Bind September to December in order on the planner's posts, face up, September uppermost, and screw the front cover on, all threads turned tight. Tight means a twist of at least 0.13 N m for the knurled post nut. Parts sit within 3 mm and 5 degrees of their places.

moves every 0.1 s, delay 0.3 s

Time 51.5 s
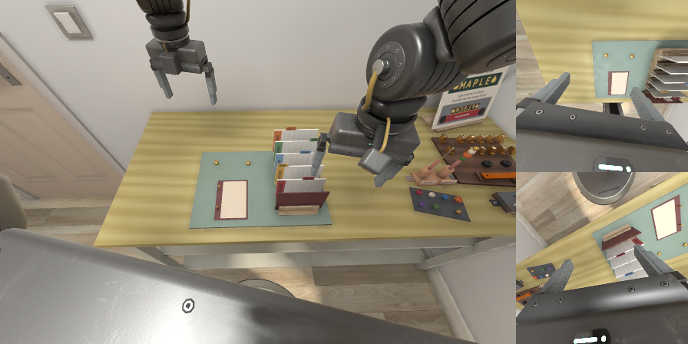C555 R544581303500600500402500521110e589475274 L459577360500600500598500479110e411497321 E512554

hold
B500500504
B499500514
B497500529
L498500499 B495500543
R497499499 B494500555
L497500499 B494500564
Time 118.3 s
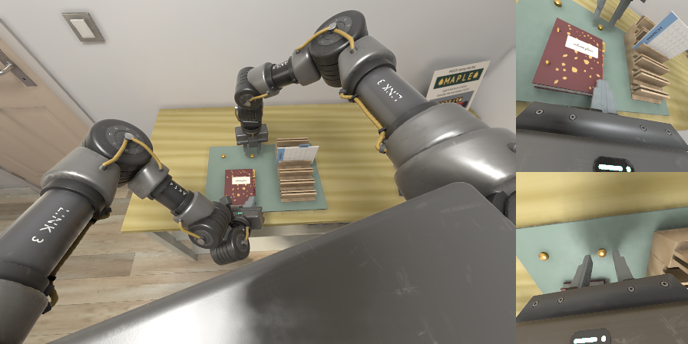C558 R496658370500600500599500517037e542553351 L497654320522552582595471493000e436573304 E480557

hold
hold
R500500500500500500463
hold
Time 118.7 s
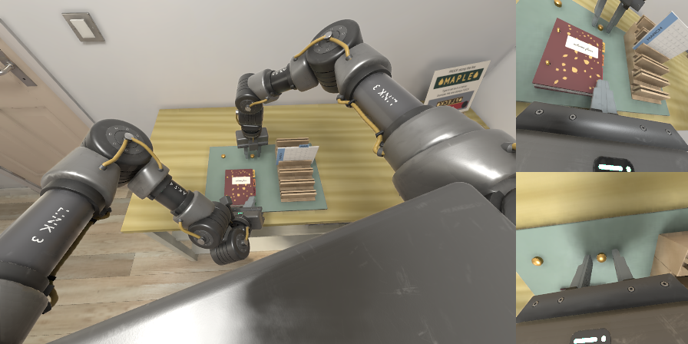C558 R496661370500600500599500517037e542555350 L497654320522552582595471493000e436574304 E480557

R500500501
hold
hold
hold
hold
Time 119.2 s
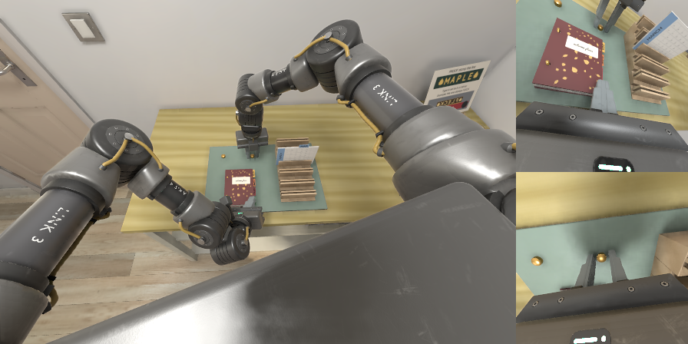C558 R496661370500600500599500517016e542555350 L497654320522552582595471493000e436574304 E480557

hold
R500490500500494500500
R499480499500488500500
R496474496500484500500
R493476491500482499500
R487483483500480499500
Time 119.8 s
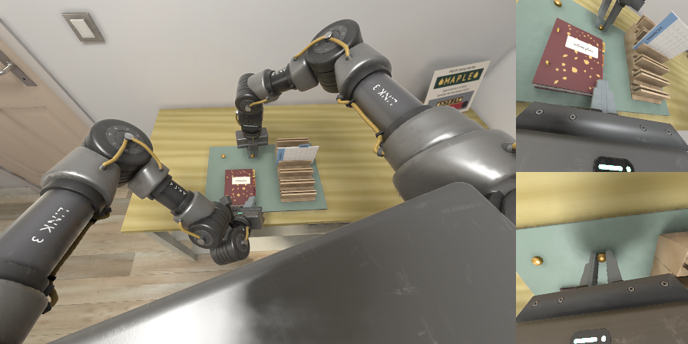C558 R496659370500600500598500521015e542551351 L497654320522552582595471493000e436573304 E480557

R483491477500480500500
R479496473500480500500
R478498472500480500500
R477498471499480500500
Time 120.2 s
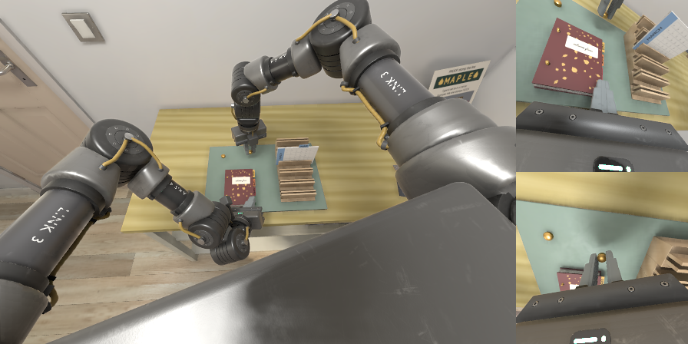C558 R492651365500600500589500546015e539544350 L497654320522552582595471493000e436574304 E480557

R477498470499480500500e476493492
R478498470500480500500
R479499471500481500500
R482500476500484500500
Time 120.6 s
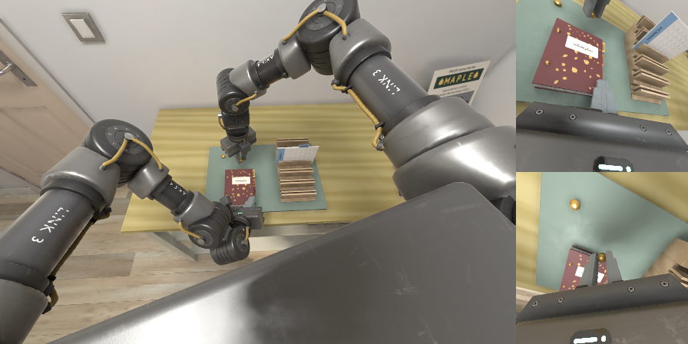C558 R484650353500600500573500568015e531542348 L497654320522552582595471493000e436573304 E480557

R486500483500488500500
R493500491500493500500
hold
R500501500
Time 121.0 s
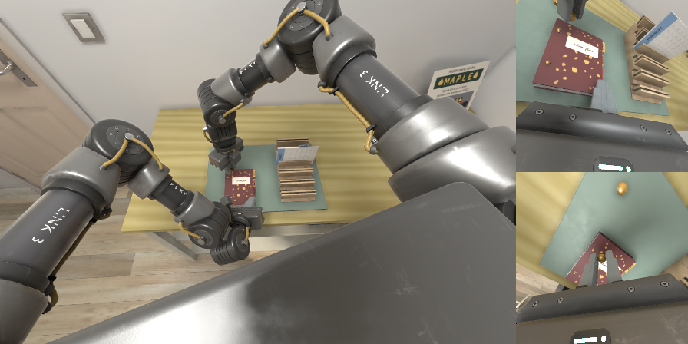C558 R476649343500600501555499584015e523541344 L497655320522552582595471493000e436574304 E480557

R500501500
hold
R499504501
R497511502499500500500
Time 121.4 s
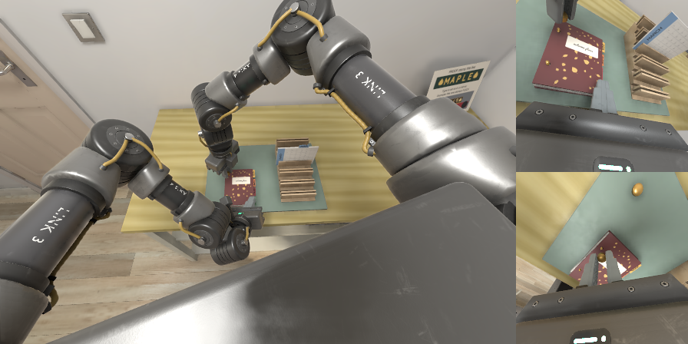C558 R475649341500600501551499586015e522541344 L497655320522552582595471493000e436574304 E480557

R497514502
R498513502
R499509502500500501500
R500508500
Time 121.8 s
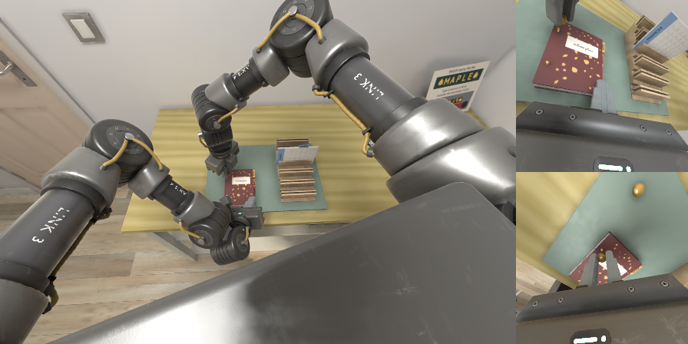C558 R474652341500600500551500586015e521544344 L497655320522552582595471493000e436574304 E480557

R500505500
hold
hold
R500500500
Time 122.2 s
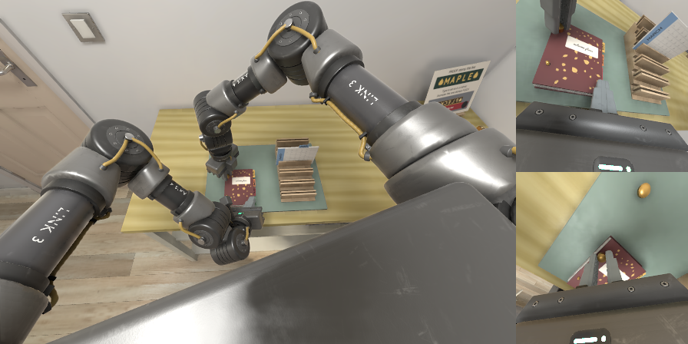C558 R474656342500600500551500586016e521546344 L497655320522552582595471493000e436574304 E480557

hold
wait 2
R500501500500515500500
R500502500500530500500
R500502500500543500500
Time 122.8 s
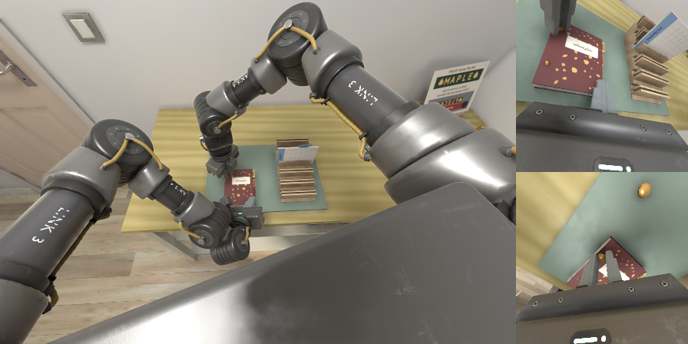C558 R474655342500600500551500586015e521546344 L497655320522552582595471493000e436574304 E480557

R500502500500549500500
R500502500499553500500
R500502500499554500500e507513502
R500502500500554500500 Le499502500
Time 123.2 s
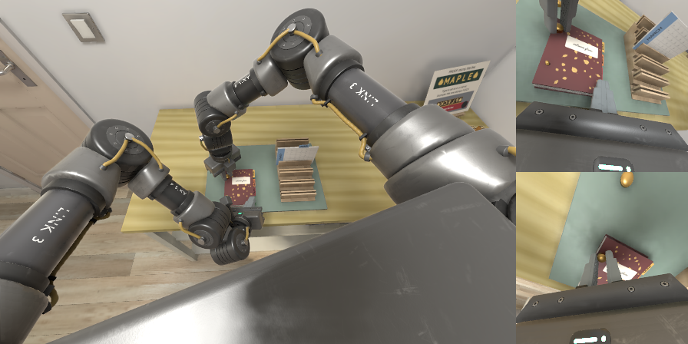C558 R474656342500600500582500557015e524551345 L497655320522552582595471493000e436574304 E480557

R500502500500554500500
R500502500499554500500
R500502500499554500500
R499502500499554500500
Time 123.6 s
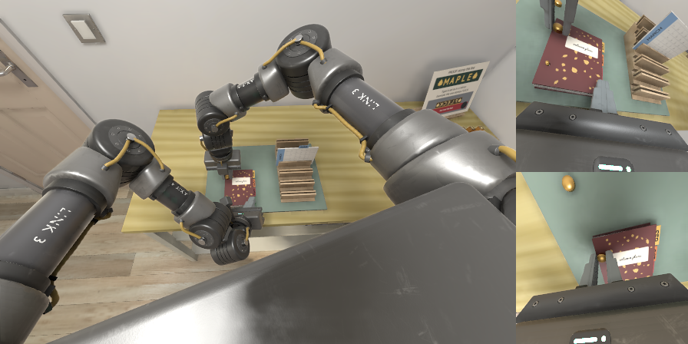C558 R474656342500600500599500487015e526556346 L497655320522552582595471493000e436574304 E480557

R499502500499554500500e504511500
R499502500499554500500
R499502500499554500500e501504500
R499502500499554500500
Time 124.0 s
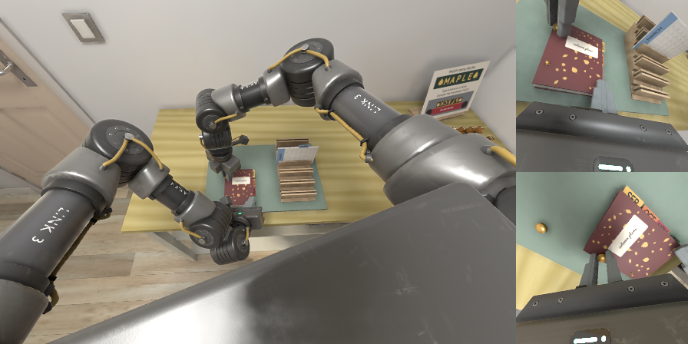C558 R474656342500600500565500424015e528561346 L497655320522552582595471493000e436574304 E480557

R499502500499553500500e499499500
R499502501499546500500 Le501499501
R499502501499536500500
R499502501499521500500
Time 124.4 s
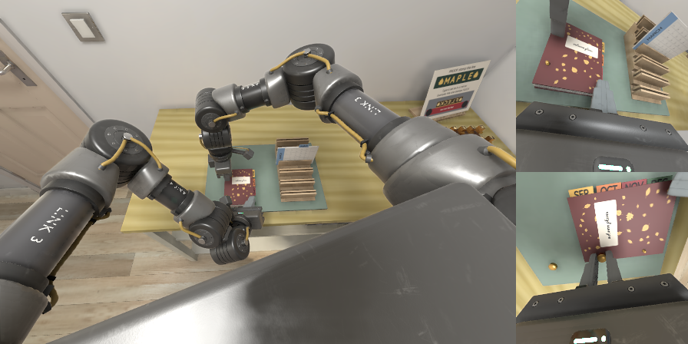C558 R474655342500600500497500400015e529563346 L497654320522552582595471493000e435574304 E480557

hold
R499502501500502501500
hold
hold
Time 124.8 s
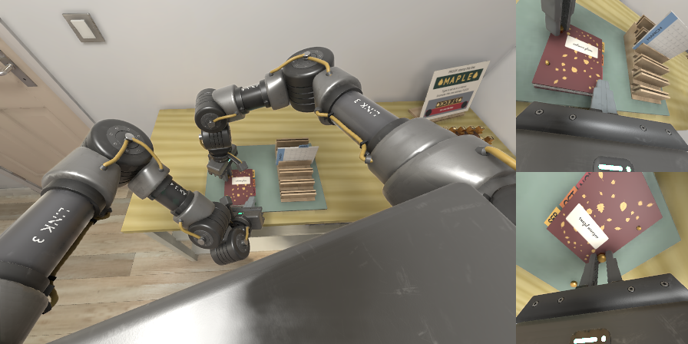C558 R474656342500600500456500410015e529564346 L497655320522552582595471493000e436574304 E480557

hold
R500500501500500500500
hold
hold
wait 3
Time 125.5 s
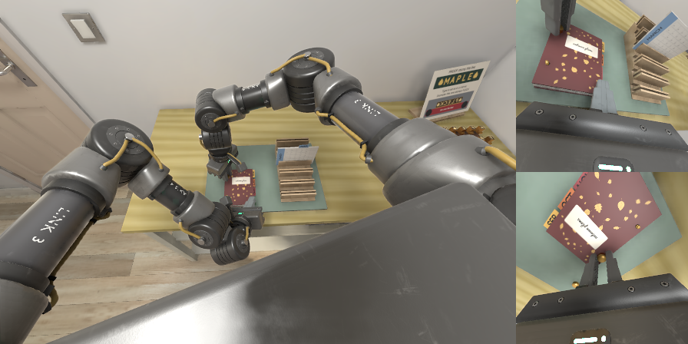C558 R474656342500600500455500411015e529564346 L497655320522552582595471493000e436574304 E480557

hold
R500500500
R500500500500496500510
R500501500499481500500
R499502500499465500500
R499502501500451500500
R500501501500444500500e496486500
R500500500500441500500
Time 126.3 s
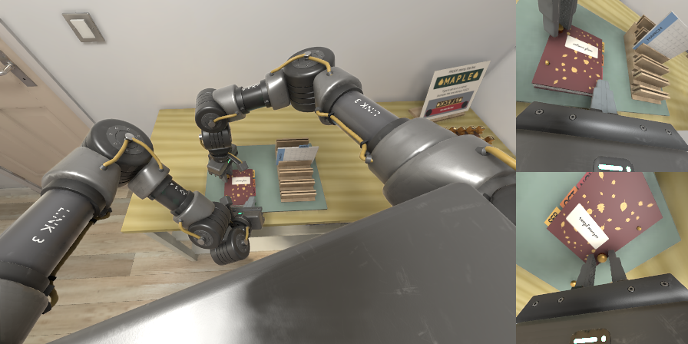C558 R474656342500600500470500405025e529563346 L497655320522552582595471493000e436574304 E480557

R500500500500439500500
R499500500500439501500e492484499
R500500500500439501500
R500499501500440501500
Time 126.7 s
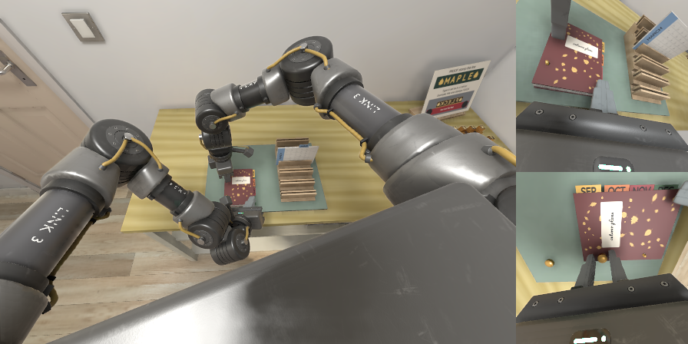C558 R474656342500600500544500410025e526557346 L497654320522552582595471493000e435573304 E480557

R500500501500439500500e491483497 Le499502499
R500500500500440500500
R500500500501440500500
R500500500500440500500e496493499
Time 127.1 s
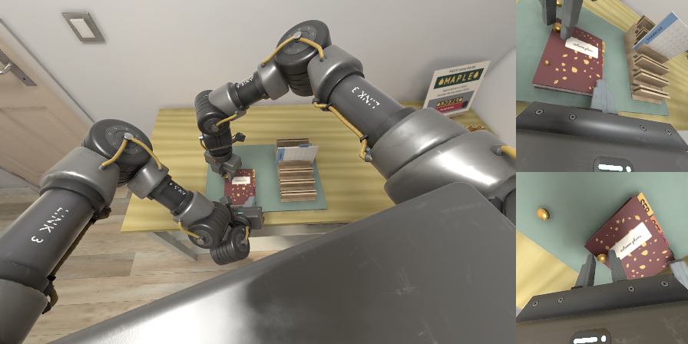C558 R474656342499600499596500473025e524550345 L497654320522552582595471493000e435574304 E480557

R500500500500439500500e499499500
R500500501500439501500
R500500501500439501500e501498501
R500500501500439500500e502502502
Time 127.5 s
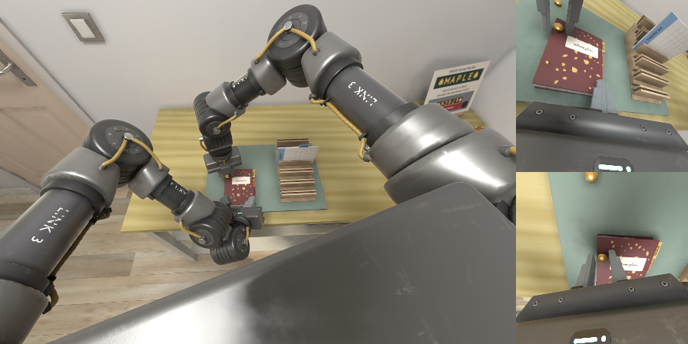C558 R474656342500600500585500553025e521547344 L497655320522552582595471493000e436574304 E480557

R500500500500439500500e501501501
R501501500500439500500e501501501
R500500500500439500500e499498500
R500500501500440500500e500499501
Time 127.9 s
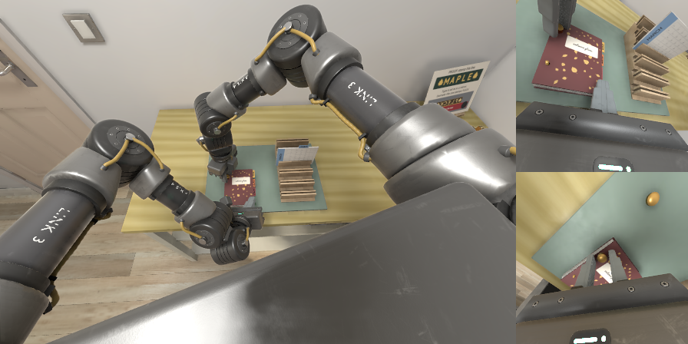C558 R473656342500600500518500598025e521547344 L497655320522552582595471493000e436574304 E480557

R500500501500442500500e501502501
R500500500500450500500
R500500500500465500482
R499500500500496500500
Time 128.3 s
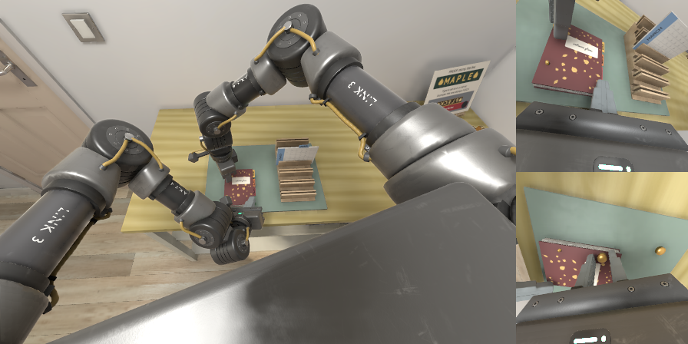C558 R474656342500600500439500579025e521547344 L497655320522552582595471493000e436574304 E480557

R500500500500526500500
R500500500500548500500
R500501501500557500500
R500501501500560500500
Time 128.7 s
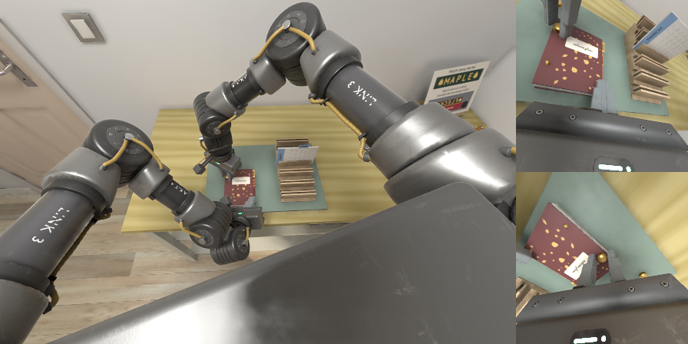C558 R474656342500600500418500557016e521547344 L497655320522552582595471493000e436574304 E480557

R500500501500560500500
R500500501500561500500
R500500500500561500500
R500500500500560500500
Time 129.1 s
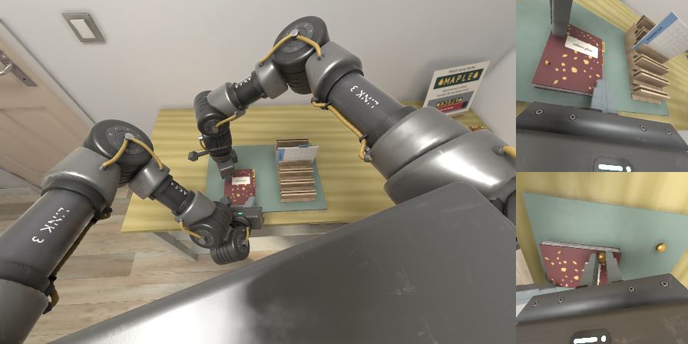C558 R474656342500600500480500598015e525554345 L497655320522552582595471493000e436574304 E480557

R500500500500561500500
R499500500500561500500
R500500500499561500500e503509500
R500500500499560500500e500502500
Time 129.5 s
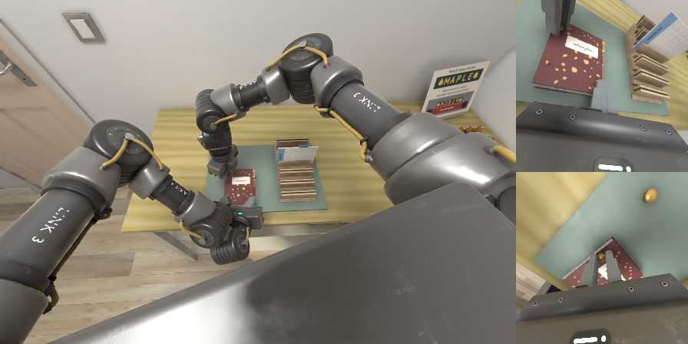C558 R474656342500600500559500580015e528560346 L497655320522552582595471493000e436574304 E480557

R500500500500561500500e500500500
R500500500500561500500e499500500
R500500500499560500500e499502500
R500500500499560500500e498501500
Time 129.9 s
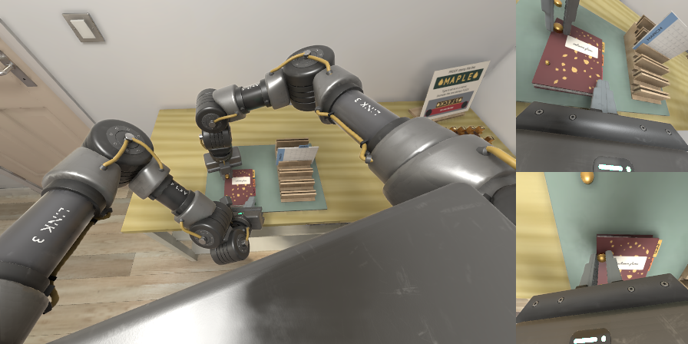C558 R474656342500600500600500510015e529563346 L497655320522552582595471493000e436574304 E480557

R500500500499561500500e498499500
R500500500499561500500e498500500
R500500500499561500500e498500500
R500500500499561500500e499502500
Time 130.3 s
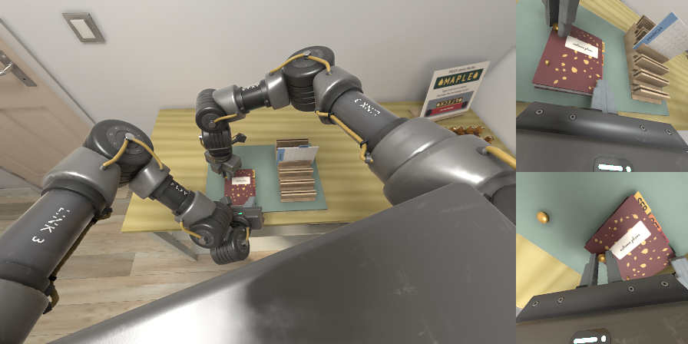C558 R474656342500600500574500433015e529563346 L497655320522552582595471493000e436574304 E480557

R500500500499559500500e499500500
R500500500499551500500e499500500
R500500500499539500500
R500500500499522500500
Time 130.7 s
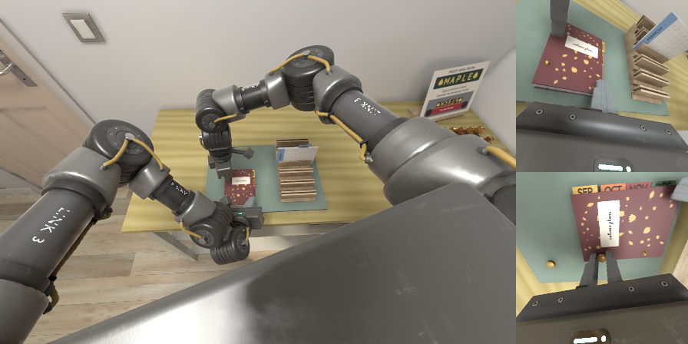C558 R474656342500600500500500400015e529563346 L497655320522552582595471493000e436574304 E480557

R500500500499509500500
hold
hold
R500500500499497500511
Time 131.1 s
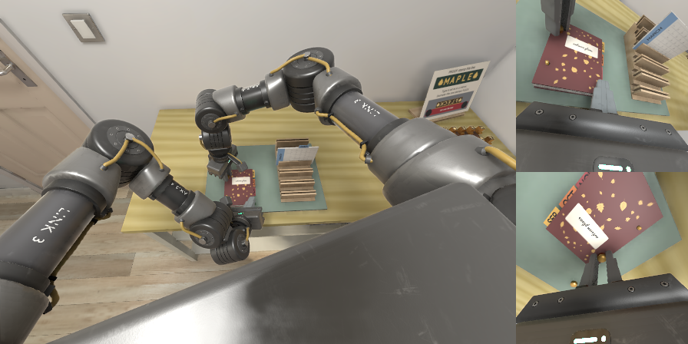C558 R474656342500600500456500410015e529564346 L497655320522552582595471493000e436574304 E480557

R500500500499483500500
R500500500499466500500
R500500501500452500500e495486500
R500500500500444500500
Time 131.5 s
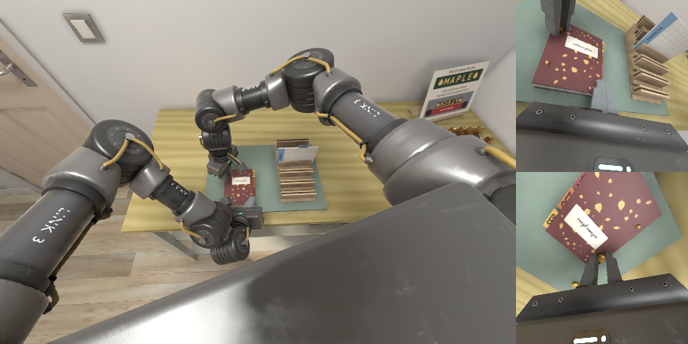C558 R474656342500600500458500409024e529563346 L497655320522552582595471493000e436574304 E480557

R500500500500440500500
R500501500500439500500e494485499
R499500501500440501500
R500500501500440501500
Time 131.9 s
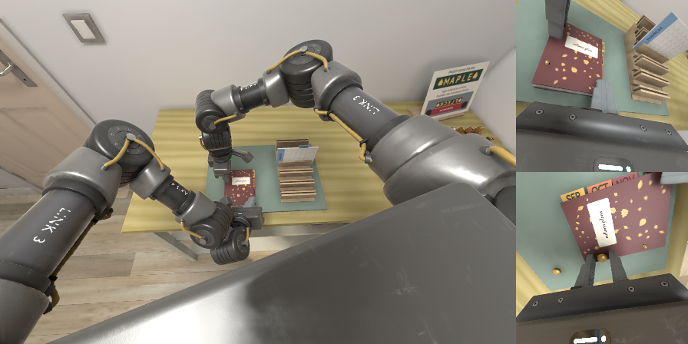C558 R474656342500600500523500403026e527559346 L497655320522552582595471493000e437574304 E480557

R500500500500439500500e492484497
R500500500500439500500
R500500500500439500500
R500500501500440500500
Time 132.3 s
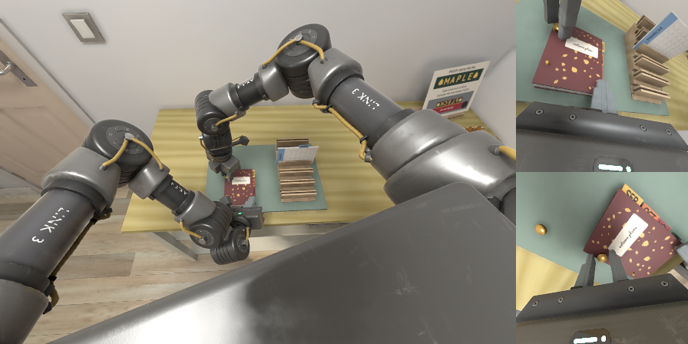C558 R474656342500600500588500452026e524552345 L497655320522552582595471493000e436574304 E480557

R500500500500440500500e495492498
R500500500500440501500e500498500
R501500500500439501500e503501501
R500500501500440500500e500499500 Le499500501
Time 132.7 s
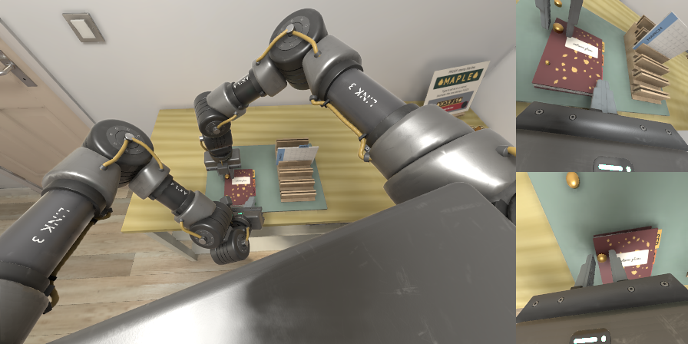C558 R474656342500600500595500533026e521547344 L497655320522552582595471493000e436574304 E480557

R500501501500440500500e499500500
R499500501500440500500e499497501
R500501500500439500500e500500501
R500500500500439501500e503502502
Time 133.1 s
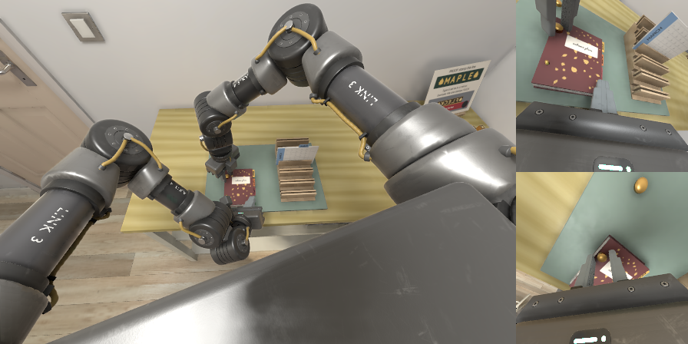C558 R473656342500600500540500592026e521546344 L497654320522553582595471493000e436573304 E480557

R500500500500439501500e503501502
R501500501500441500500e501500501
R500500501501448500500
R499500500500462500481e500502500
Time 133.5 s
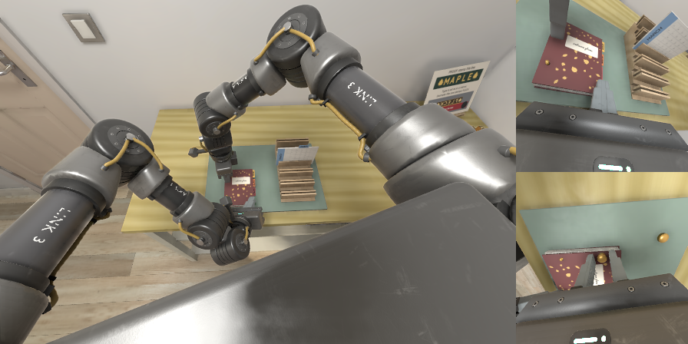C558 R474656342500600499459500591026e522547344 L497655320522552582595471493000e436573304 E480557

R500500500500493500500
R500501501500524500500
R500501501500546500500
R500501500500556500500
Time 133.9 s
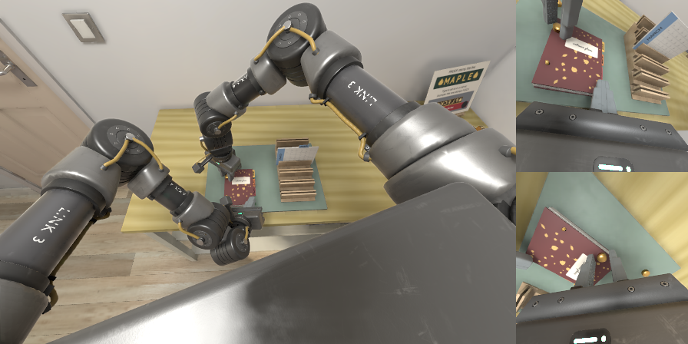C558 R474656342500600500413500550026e522548344 L497655320522552582595471493000e436573304 E480557

R500501500500560500500
R500501500499561500500
R500501500499561500500
R500501500499561500500
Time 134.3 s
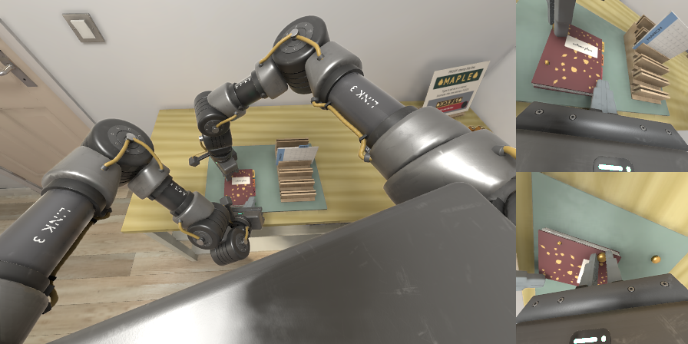C558 R474656342500600500459500591015e525553345 L497655320522552582595471493000e436573304 E480557

R500501500499560500500
R500501500499560500500
R500501500499561500500e504512500
R500501500499561500500e501505500
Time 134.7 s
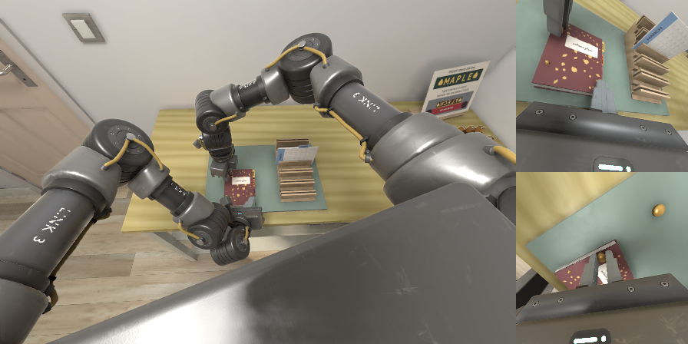C558 R474656342500600500540500592015e528560346 L497655320522552582595471493000e436573304 E480557

R500501500499561500500e500503500
R500501500499560500500e499501500
R500500500499561500500e499499500
R500500500499561500500e499500500
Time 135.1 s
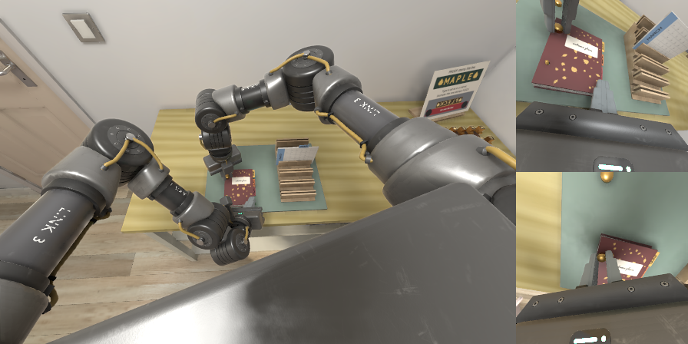C558 R474656342500600500595500532015e529563346 L497655320522552582595471493000e436573304 E480557

R500500500500560500500e499500500
R500500500500560500500e499502500
R500500500499561500500e499500500
R500500500499561500500e499501500
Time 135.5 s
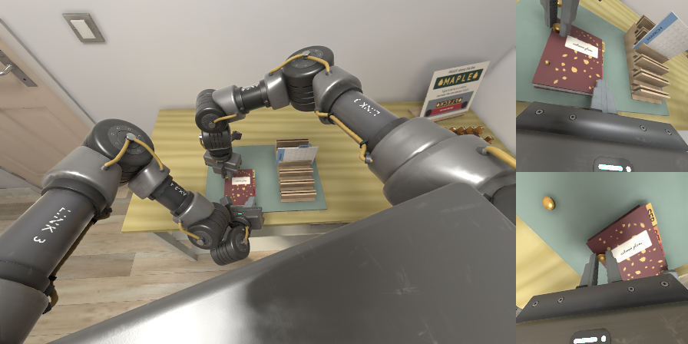C558 R474656342500600500587500451015e529563346 L497655320522552582595471493000e436573304 E480557

R500500500499561500500e498498500
R500500500499559500500e499502500
R500500500499551500500e499500500
R500500500499540500500e498498500
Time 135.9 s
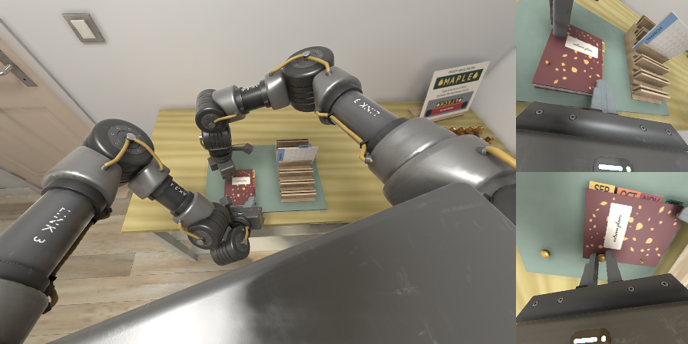C558 R474656342500600500523500403015e529563346 L497655320522552582595471493000e436573304 E480557

R500500500499524500500
hold
hold
hold
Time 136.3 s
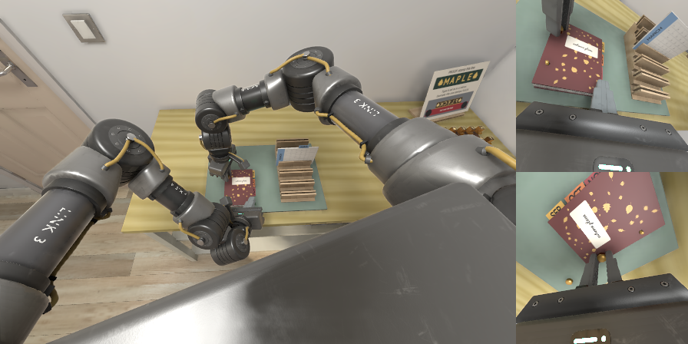C558 R474657342500600500459500409015e529563346 L497655320522552582595471493000e437573304 E480557

R500500500500483500511
R500500500500466500500
R500500500500451500500e495485500
R500500500500444500500
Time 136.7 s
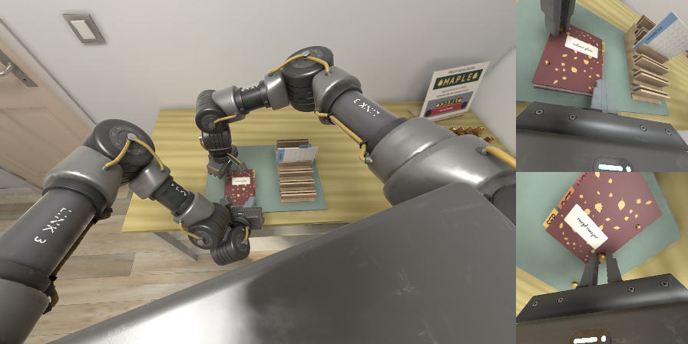C558 R474657342500600500457500410015e529563346 L497655320522552582595471493000e437573304 E480557

R500500501500440500500
R500500501500439500500
R500500500500440500500e492483498
R500500500500440500500
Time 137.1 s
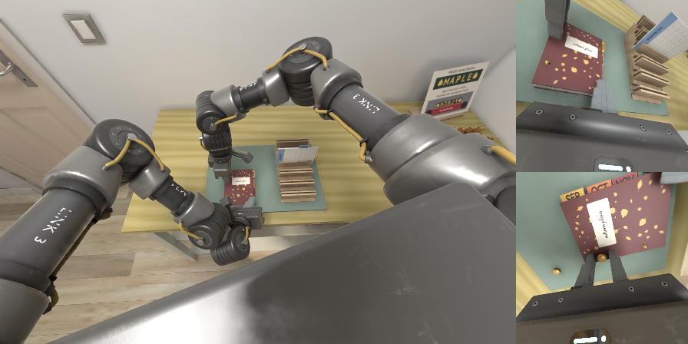C558 R474657342500600500523500403026e526557346 L497655320522552582595471493000e437573304 E480557

R500500500500440500500
R499500501500440500500
R500500501500439500500
R500501500500439500500e495493498
